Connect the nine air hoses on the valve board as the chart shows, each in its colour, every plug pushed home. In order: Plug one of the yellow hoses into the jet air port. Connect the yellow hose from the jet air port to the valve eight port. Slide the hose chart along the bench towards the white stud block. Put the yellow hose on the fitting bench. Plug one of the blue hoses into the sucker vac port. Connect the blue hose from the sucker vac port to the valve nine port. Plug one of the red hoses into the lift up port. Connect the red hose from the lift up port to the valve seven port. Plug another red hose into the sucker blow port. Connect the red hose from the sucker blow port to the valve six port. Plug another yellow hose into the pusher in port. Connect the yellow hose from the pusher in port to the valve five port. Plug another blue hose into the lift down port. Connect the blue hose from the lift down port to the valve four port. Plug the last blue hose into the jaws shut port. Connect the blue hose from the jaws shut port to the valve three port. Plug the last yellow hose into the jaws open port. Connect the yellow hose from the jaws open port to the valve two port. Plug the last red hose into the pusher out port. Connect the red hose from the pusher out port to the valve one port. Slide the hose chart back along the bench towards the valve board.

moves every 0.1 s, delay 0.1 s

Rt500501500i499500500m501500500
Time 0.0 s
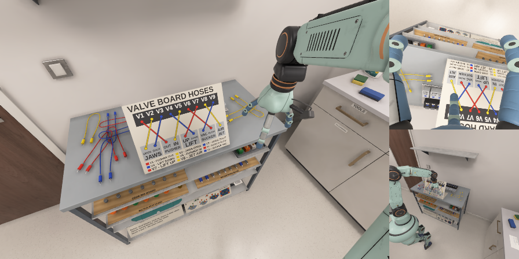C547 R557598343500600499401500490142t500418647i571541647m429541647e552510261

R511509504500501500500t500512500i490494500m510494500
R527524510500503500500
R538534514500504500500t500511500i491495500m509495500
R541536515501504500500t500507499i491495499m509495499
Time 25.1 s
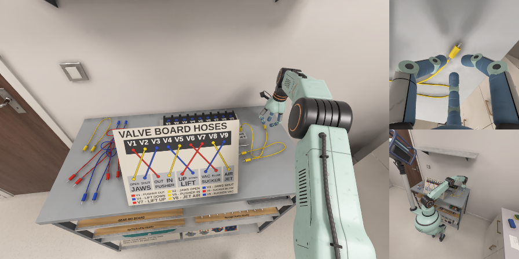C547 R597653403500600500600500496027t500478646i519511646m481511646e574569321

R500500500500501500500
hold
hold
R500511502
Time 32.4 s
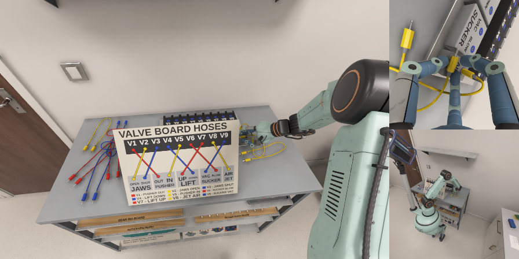C547 R559651378438568540490443581021t500481647i517510647m486510646e573538303

R504505498516483522500m496498501
R503506498515482521500
R502507498514481519500
R502505498510487513500
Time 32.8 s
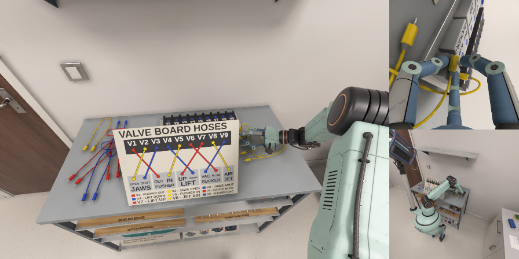C547 R560652377413536533493424564022t500481647i517510647m484510647e586556311

hold
R499501499m497497500
Rm497497500
hold
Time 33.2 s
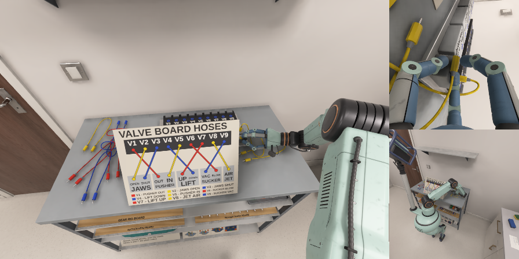C547 R561652376408527528494419559023t500481647i517510647m483511647e590566315

Rt500505500i495497500m503495500
Rm504496500
R499501500500499500500t500506500i495497500m504496500
Rt500506499i495497499m505495499
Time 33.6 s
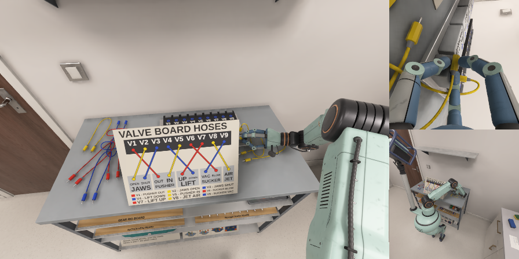C547 R560652376408527528494419558016t500485647i513508647m486510647e590566314

Rt500506499i499500499m501498499
Rt500502499i496498498m503496498
Rt500506497i491495495m509493495
Rt500508496i488493494m512491494
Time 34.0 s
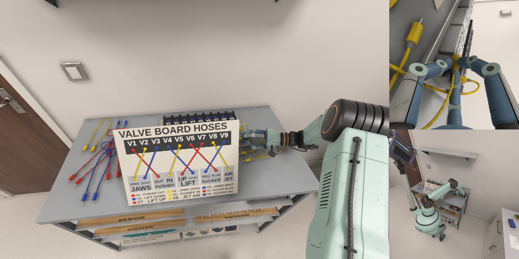C547 R560652376408527527494419558012t500488647i513507647m487509647e590566315

hold
Ri487493493m512491493
Rt500509495i486492492m513491492
Rt500511494i485492491m514490491
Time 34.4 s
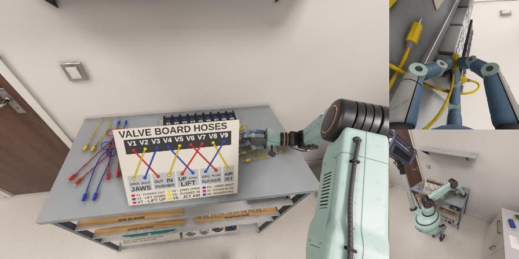C547 R560652376408527527494419558010t500489646i512506647m489509647e590566315

hold
R500498500499500499500t500510495
R500482499494495493500
R500462498489490485500t500509496i487493493m512491493
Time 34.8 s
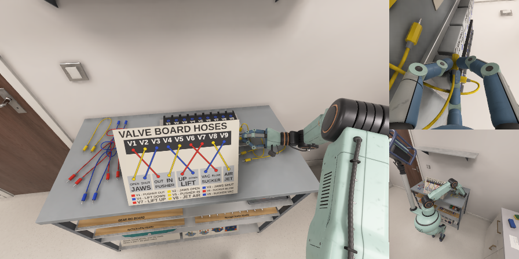C547 R560652376408529526492420560009t500489646i511506646m489508647e590566314

R499452499486487477500t500510495i486492492m513490492
R498452503486487472500i485492492m514490492
R498460518489488468500
R497472533493489467500
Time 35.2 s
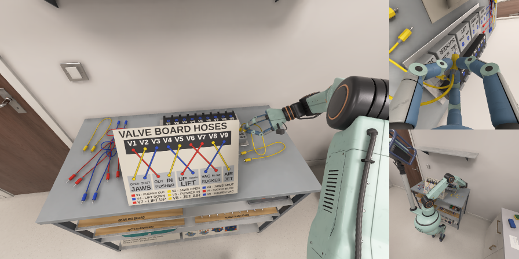C547 R561633376421562501456442569009t500489646i511506646m489508647e580549309

R490484543498491466500
R480493547504493465500
R471498545511494466500
R466500543517494468500
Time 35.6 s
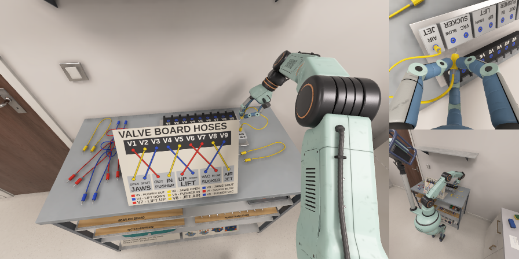C547 R556628394461592494426473562009t500489647i511506646m489508647e567550314

R465505541523495472500
R467515537527494476500
R474530530531492481500
R481539520531491486500
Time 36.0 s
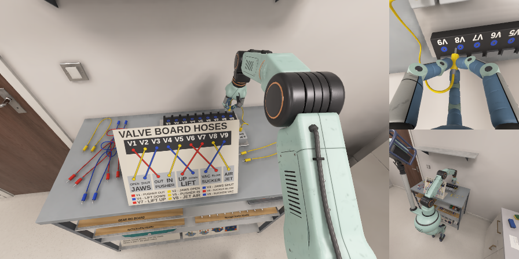C547 R544633412498597525413486547009t500489647i511506646m489508647e550548314

R489528508521494492500
R494511502509497497500
Rt500509495i488494493m512492492
Rt500507496i490495494m510493494
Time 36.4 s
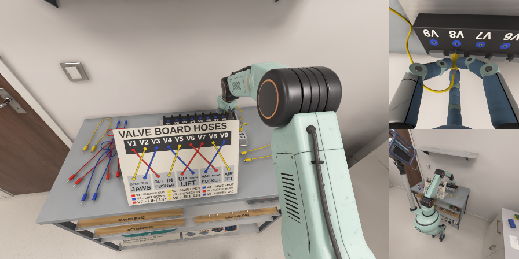C547 R540643416505588548408485537009t500489647i511506646m489508647e545544311

hold
hold
R501502498500500502500t500508496i490495495
R501504497500499503500
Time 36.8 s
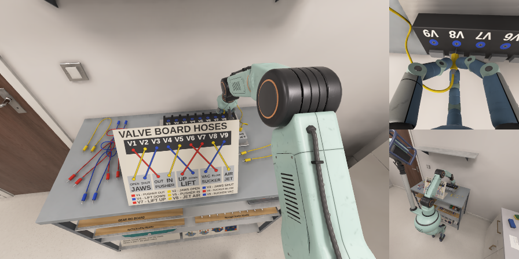C547 R540643416504588548408485537009t500488646i511505646m489508647e545544311

R501504498
R500504500
R500504500
R500504500
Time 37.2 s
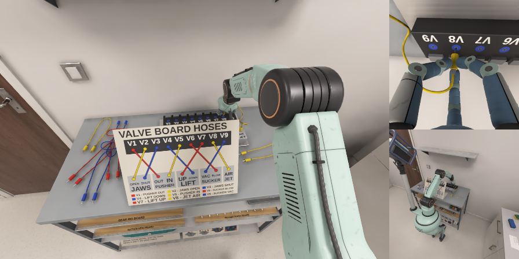C547 R540645415502588548408483536009t500488646i511505646m489508647e545544311

R500504500
R500504500
hold
Rt500510496i488493494m512492493
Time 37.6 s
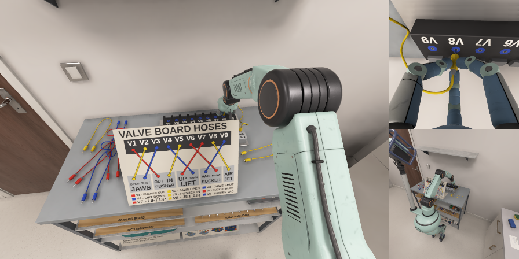C547 R540646415502588548408482536009t500488646i511506646m488508647e545545311

R500503500t500511495i487492493m514491492
Ri487492492m515491491
Rt500513493i484490489m518489489
Rt500520488i475485481m526484481
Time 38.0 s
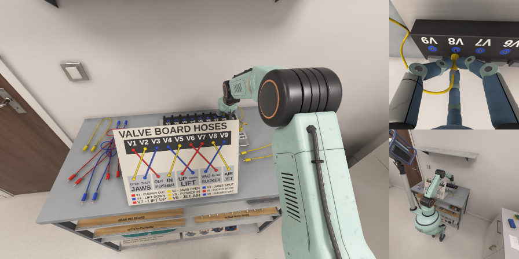C547 R540646415502588548408482536009t500488646i510506646m488508647e545545311

Rt500522486i473484479m528483478
R500506499i473484478m529482477
R500509498
R501512498m528482478
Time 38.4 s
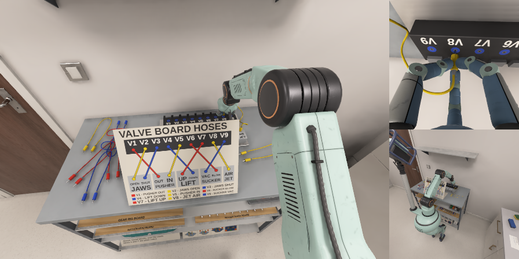C547 R540646415502588548408482536008t500490646i510506646m489508646e545545311

R501514498
R501514498
R501516498498500500500
R501515499492500500500
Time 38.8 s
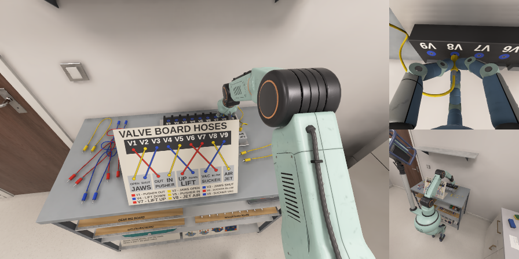C547 R540648415502587549408482536007t500490645i509506645m489510647e545545312

R500509502488500500500i476484481
R500502501491500500500
R500499500496500500500
R500499500
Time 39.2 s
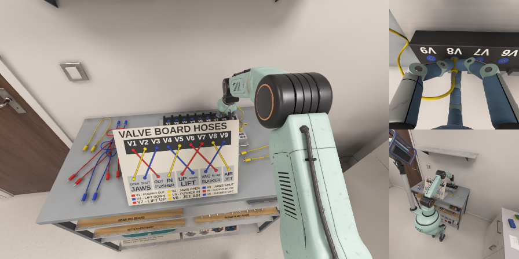C547 R540649414502592538408486538007t500491645i508506645m490510647e545549314

hold
Rt500519489i478486484m524481480
R500499499t500514493i483488489m519484486
Rt500511494i487491492m515488490
Rt500504498i495497497m506496497
Rt500500499i501501499m500501500
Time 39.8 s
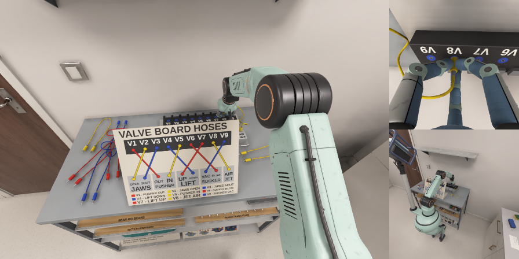C547 R540649414502593538408486538007t500489646i508506645m489510647e545549314

R500499500t500498500i502502500m498502500
Rt500496499i504502499m496502499
Rt500482500i516509501m485506499
Rt500479500i518510501m483507499
Rt500484501i515508501m487505500
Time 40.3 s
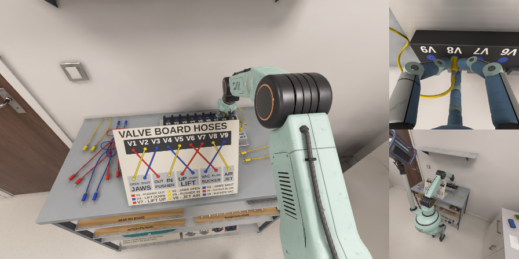C547 R540649414502593538408486538019t500483645i513509645m485513647e545549314

Ri508504501m493502500
Rm498500500
hold
hold
R500498500
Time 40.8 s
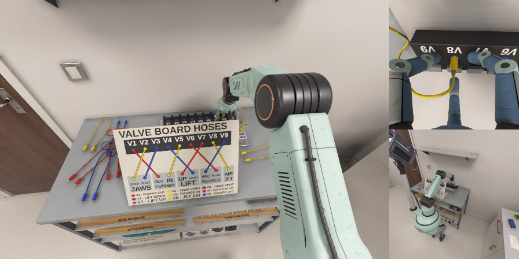C547 R540649414502593538408486538050t500467646i528517647m472517646e545549314

R500494500
R500489500
R501483499
R501477499500501500500
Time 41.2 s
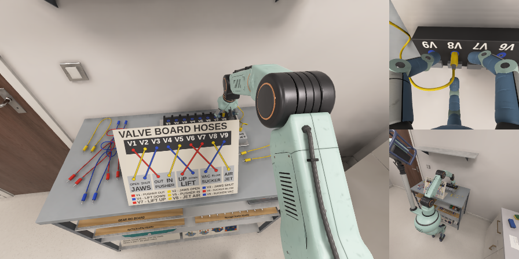C547 R540645414502593538408486538050t500467646i528517647m472517646e545548313

R501471495498506502500
R500469492495512504500
R500476493492520507500
R500484496490526509500
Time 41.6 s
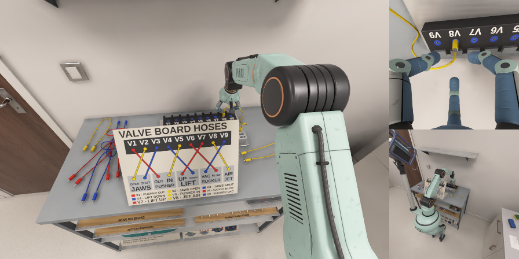C547 R540633412502594533415484550050t500467646i528517647m472517646e546543310

R501489498489529508500
R501488498489531507500
R500488497489531507500
R500488497489531506500
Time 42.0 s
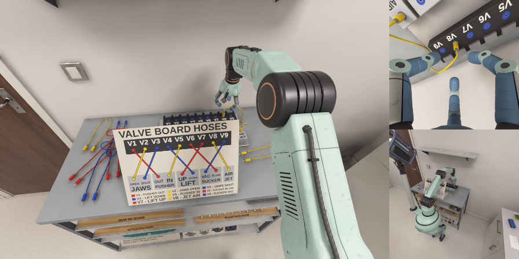C547 R540627410502599517447487584050t500467646i528517647m472517646e546548313

R501488497489530505500
R501489497489528503500
R500494498493518502500
R500499499
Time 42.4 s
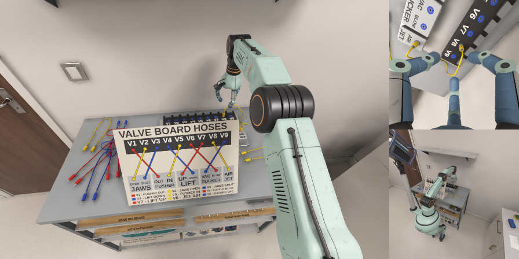C547 R540622408500600501487499599050t500467646i528517647m472517646e546559320

R500500499
hold
R500497499499500500500t500505500i496497500m504497500
R501480492498500500500
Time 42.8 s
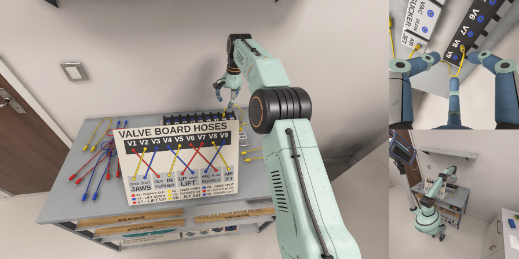C547 R540622408500600500489500599050t500467646i528517647m472517646e546561321

R501463484497500501500i496497500
R501454477496500501500t500504500i496497500m504498500
R499455475495500501500t500501499i497499499m502499499
R492458474494500501500t500507498i491495497m508495497
